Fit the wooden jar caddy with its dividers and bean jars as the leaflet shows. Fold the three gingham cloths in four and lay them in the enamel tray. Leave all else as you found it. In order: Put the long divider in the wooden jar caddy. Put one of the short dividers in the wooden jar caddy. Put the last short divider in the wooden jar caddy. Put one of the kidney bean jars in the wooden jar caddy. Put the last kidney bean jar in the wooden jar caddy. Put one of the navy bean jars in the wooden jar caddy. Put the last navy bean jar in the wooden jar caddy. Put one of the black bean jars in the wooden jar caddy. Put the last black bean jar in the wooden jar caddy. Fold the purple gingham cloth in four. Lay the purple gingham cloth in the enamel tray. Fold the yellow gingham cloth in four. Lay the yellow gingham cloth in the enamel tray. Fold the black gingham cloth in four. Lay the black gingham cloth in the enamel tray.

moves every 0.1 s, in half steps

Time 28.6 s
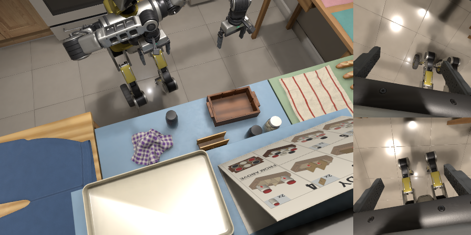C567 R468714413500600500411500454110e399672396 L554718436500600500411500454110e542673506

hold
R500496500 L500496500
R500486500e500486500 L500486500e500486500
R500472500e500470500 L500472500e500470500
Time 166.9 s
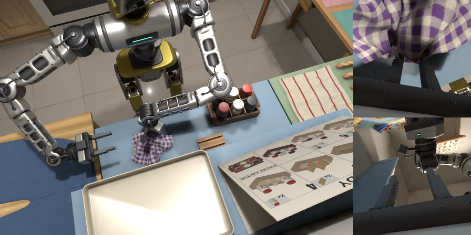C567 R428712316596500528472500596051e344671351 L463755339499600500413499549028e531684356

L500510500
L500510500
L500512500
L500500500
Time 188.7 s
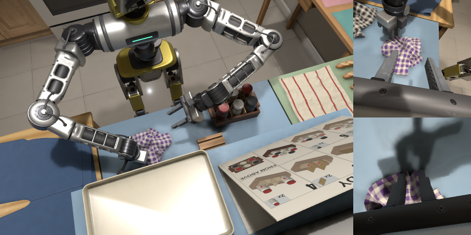C567 R446757304500600500402501521022e387663321 L484712335421557477472500596050e579678397

R498506502500500502490
hold
hold
R498508500502500500497
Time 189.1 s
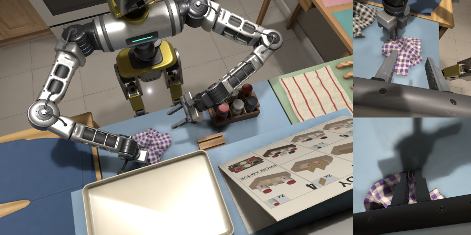C567 R446757304500600499402500521009e388663321 L484712335421557477472500596050e579678397

hold
hold
R498506500500500500495
R498506500500500500495
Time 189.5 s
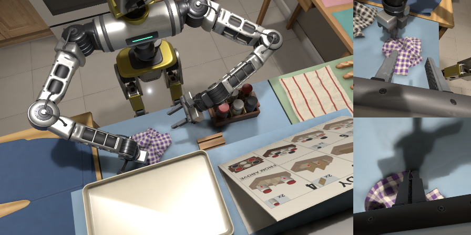C567 R446757304500600500402500521003e388663321 L484712335421557477472500596050e579678397

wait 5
R498508502
hold
R498506502
hold
hold
R498508500
hold
hold
R498506502
hold
hold
hold
hold
R498508500
hold
hold
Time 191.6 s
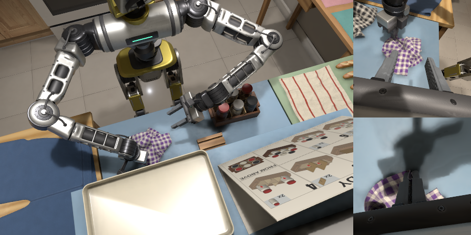C567 R446757304500600500402500521003e387663321 L484712335421557477472500596050e579678397

R498506502
hold
hold
hold
R498508500
hold
hold
R498506502
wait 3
R498508500
hold
hold
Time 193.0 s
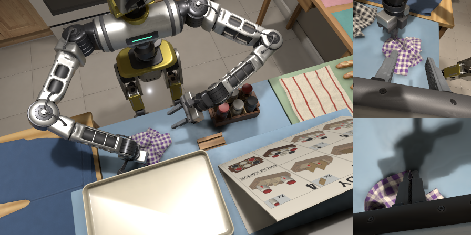C567 R446757304500600500402500521003e387663321 L484712335421557477472500596050e579678397

R498506502
hold
hold
hold
R498508500
hold
hold
R498506502
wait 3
R498508500
hold
hold
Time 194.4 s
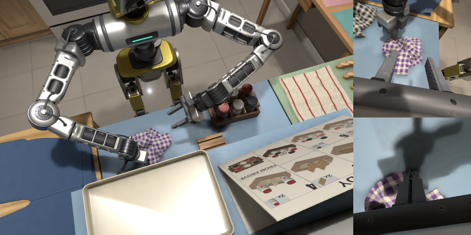C567 R446757304500600500402500521003e387663321 L484712335421557477472500596050e579678397

R498506502
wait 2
R498492500
R498480500
R500460500
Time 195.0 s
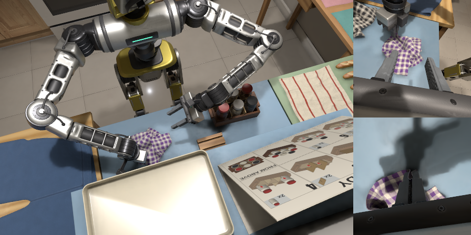C567 R446754304500600500402500521003e387662322 L484712334421557477472500596050e579678397

R502444502
R502432502500502500500
R501430506500506500500
R500434508500518502500
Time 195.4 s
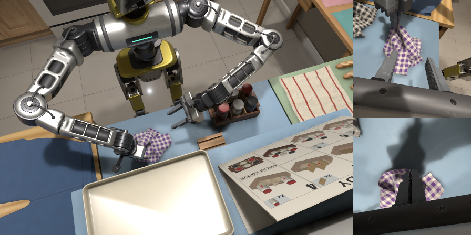C567 R446739306500600500403500525003e383654323 L484712335421557477472500596050e579678397

R502438511500528502500
R501436513500532500500e492464508
R501430515502534500500e487460512
R503426515502534500500e491460512
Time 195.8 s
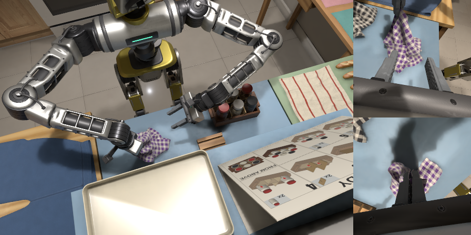C567 R446723308500600500412500548003e381646325 L484712335421557477472500596050e579678397

R505426515500532500500
R503428515500532500500
R501428515500532500500
R501426515500532500500
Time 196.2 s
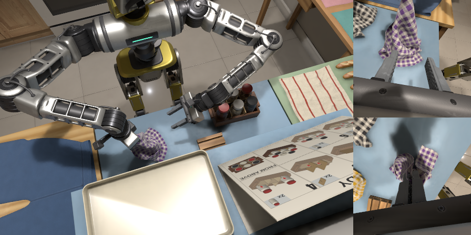C567 R447707312500600500427500568003e378638328 L484712335421557477472500596050e579678397

R501426515502532498500
R501426513505528497500e490466518
R502426511504522493500e487468520
R502426509504520491500e485474519
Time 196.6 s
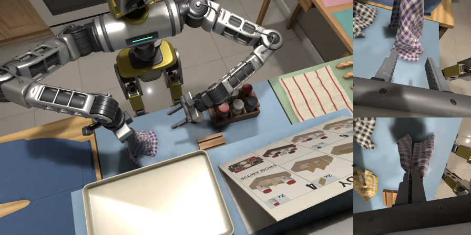C567 R447690315504600502442501582003e376631332 L484712335421557477472500596050e579678397

R502424509506520491500
R500424508506522491500
R500424508506522491500
R500426508506520493500
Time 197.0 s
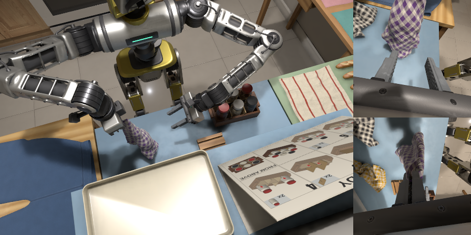C567 R447673317512599505457501590003e373627336 L484712335421557477472500596050e579678397

R500426508504520493500
R502430509504520491500e494476519
R501438506504518493500
R501454504503512495500
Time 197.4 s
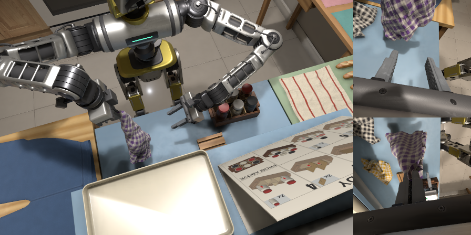C567 R447658318518598506470500595003e372622340 L484712335421557477472500596050e579678397

R502470502503508497500
R500484502
R500496500500502500500
hold
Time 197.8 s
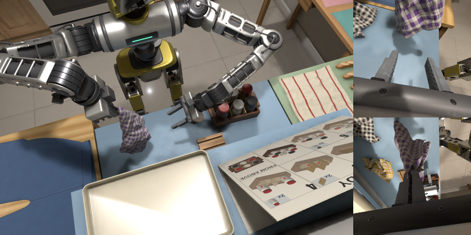C567 R447655319519598506472500596003e372621341 L484712335421557477472500596050e579678397

R500502500
hold
hold
hold
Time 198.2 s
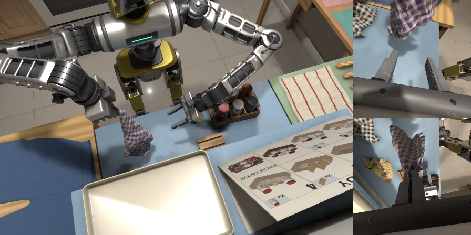C567 R447655319519598506472500596003e372621341 L484712335421557477472500596050e579678397

hold
hold
hold
hold
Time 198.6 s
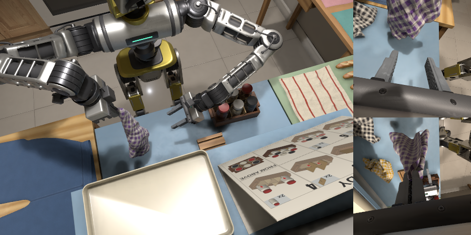C567 R447655319519598506472500596003e372621341 L484712335421557477472500596050e579678397

hold
hold
hold
hold
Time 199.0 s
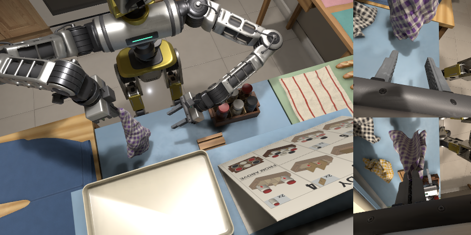C567 R447655319519598506472500596003e372621341 L484712335421557477472500596050e579678397

hold
hold
hold
hold
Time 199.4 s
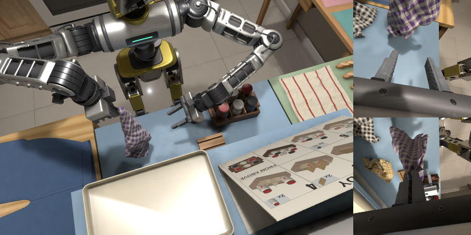C567 R447655319519598506472500596003e372621341 L484712335421557477472500596050e579678397

hold
hold
hold
hold
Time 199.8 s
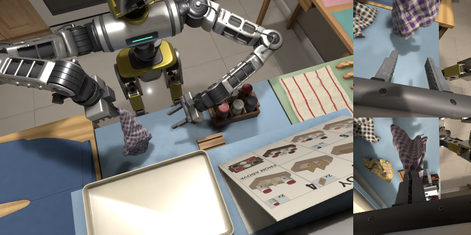C567 R447655319519598506472500596003e372621341 L484712335421557477472500596050e579678397

hold
hold
hold
hold
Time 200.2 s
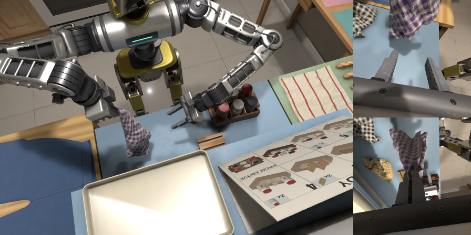C567 R447655319519598506472500596003e372621341 L484712335421557477472500596050e579678397

hold
hold
hold
hold
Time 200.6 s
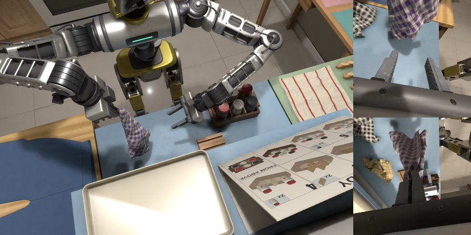C567 R447655319519598506472500596003e372621341 L484712335421557477472500596050e579678397

hold
hold
hold
hold
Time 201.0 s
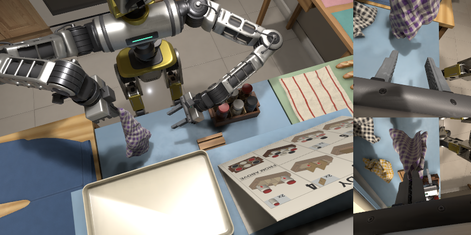C567 R447655319519598506472500596003e372621341 L484712335421557477472500596050e579678397

hold
hold
hold
hold
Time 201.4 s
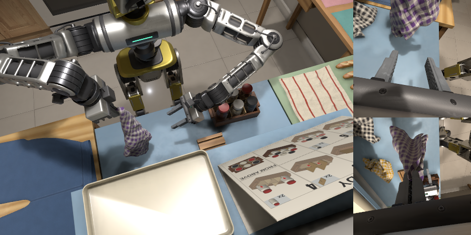C567 R447655319519598506472500596003e372621341 L484712335421557477472500596050e579678397

hold
hold
hold
hold
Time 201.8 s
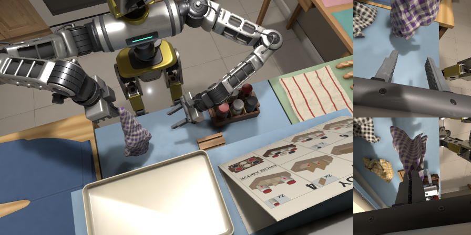C567 R447655319519598506472500596003e372621341 L484712335421557477472500596050e579678397

hold
hold
hold
hold
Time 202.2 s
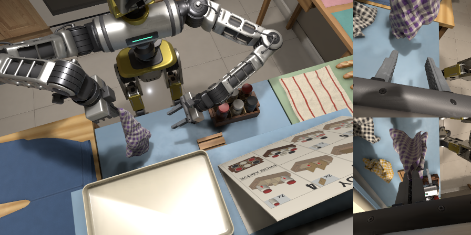C567 R447655319519598506472500596003e372621341 L484712335421557477472500596050e579678397

hold
hold
hold
hold
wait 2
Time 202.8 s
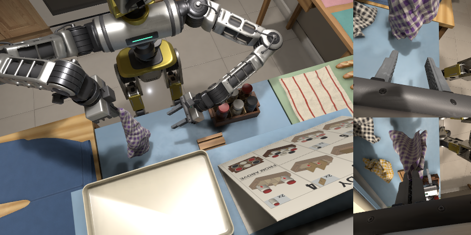C567 R447655319519598506472500596003e372621341 L484712335421557477472500596050e579678397

hold
hold
hold
hold
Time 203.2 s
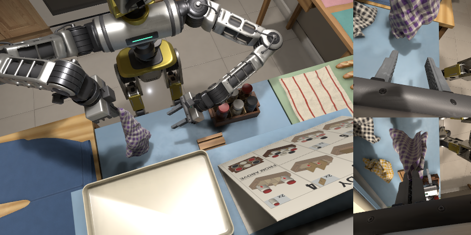C567 R447655319519598506472500596003e372621341 L484712335421557477472500596050e579678397

hold
hold
hold
hold
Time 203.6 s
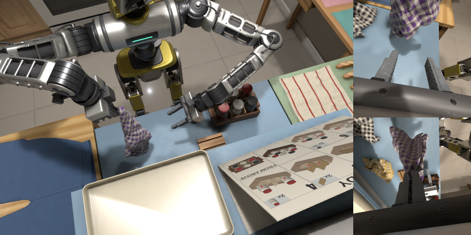C567 R447655319519598506472500596003e372621341 L484712335421557477472500596050e579678397

hold
hold
hold
hold
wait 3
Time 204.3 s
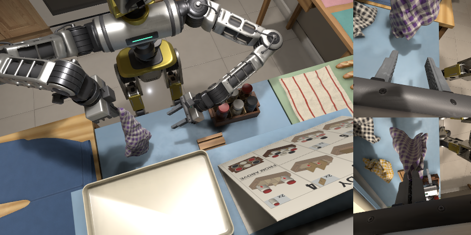C567 R447655319519598506472500596003e372621341 L484712335421557477472500596050e579678397

hold
hold
hold
hold
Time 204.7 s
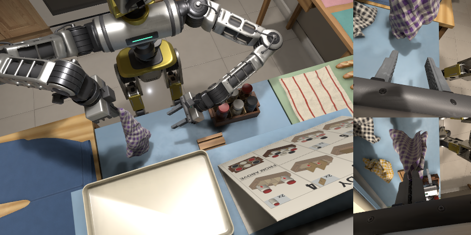C567 R447655319519598506472500596003e372621341 L484712335421557477472500596050e579678397

hold
hold
hold
R500500500500504500500
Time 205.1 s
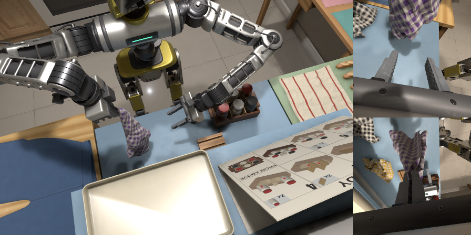C567 R447655319519598506473500596003e372621341 L484712335421557477472500596050e579678397

R498498498502508500500 L500500498500500502504
R498498498502514500500 L498498498
R498500500504520501500 L499498496499500504504
R496498499503524503500
